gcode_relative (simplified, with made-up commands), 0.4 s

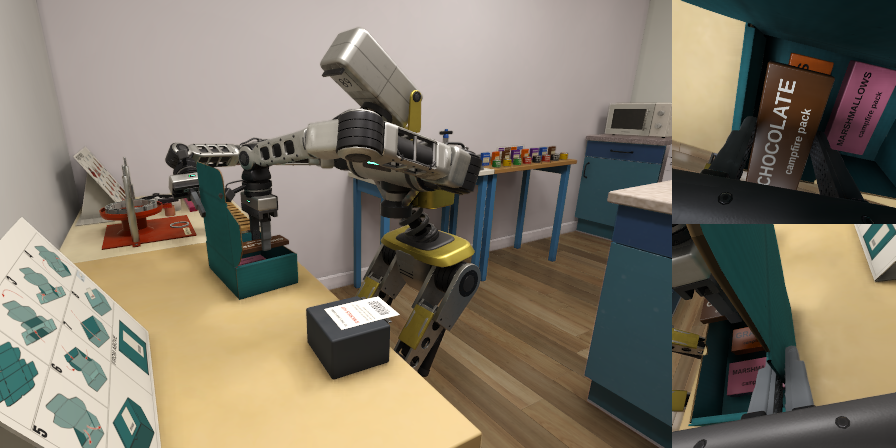R 525 -193 172, -6 79 -61, 100 6 -2, 5. L 438 -44 111, 1 1 -100, 0 -100 -1, 52. Base. Camera 783 815 432, -53 -80 -29, -83 56 -2

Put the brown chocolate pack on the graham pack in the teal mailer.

T1 G91 G1 X0.0 Y0.0 Z0.0 A0.0 B0.0 C0.0 S0.0
T2 G91 G1 X10.7 Y-16.6 Z-61.5 A0.0 B0.0 C0.0 S49.4
